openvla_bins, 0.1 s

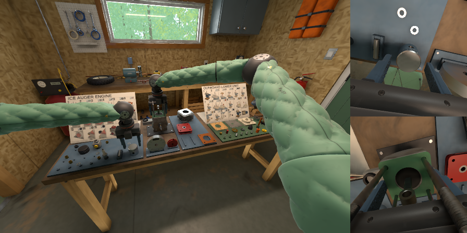R -112 -27 798, 0 87 50, 97 -12 22, 91. L -233 154 635, 0 86 51, 97 -13 22, 68. Base. Camera 517, 0 -86 -50

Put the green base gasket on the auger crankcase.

128 128 128 128 128 128 197 128 132 130 128 128 128 157 128 128 128
